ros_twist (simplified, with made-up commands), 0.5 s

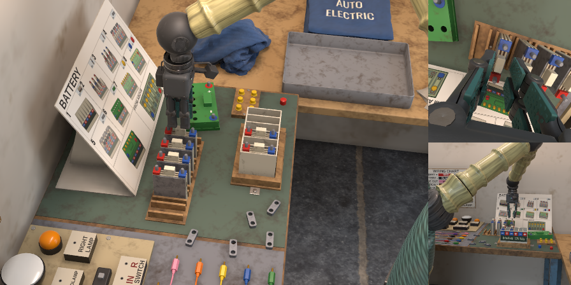R 774 -159 145, 0 0 -100, -42 91 0, 24. Camera 124 715 1133, 38 -60 -70, -83 -55 2

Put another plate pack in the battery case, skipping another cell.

twist: {linear: {x: 0.001, y: -0.001, z: -0.052}, angular: {x: 0.00, y: 0.00, z: 0.00}}
gripper: {position: 0.024}
